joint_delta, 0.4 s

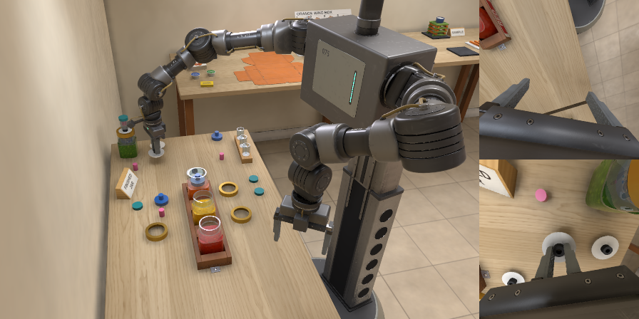R joints 81 41 -123 54 -53 16 -76, 574 -509 920, 0 0 -100, 11 -99 0, 20. L joints 112 44 -127 125 -63 1 -151, 430 310 1093, 0 0 -100, -68 73 0, 110. Torso joints 905. Base. Camera 889 883 1832, -37 -74 -57, -90 44 1

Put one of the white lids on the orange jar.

R581525529736435402539496 L500499500500500500500500 B500500500
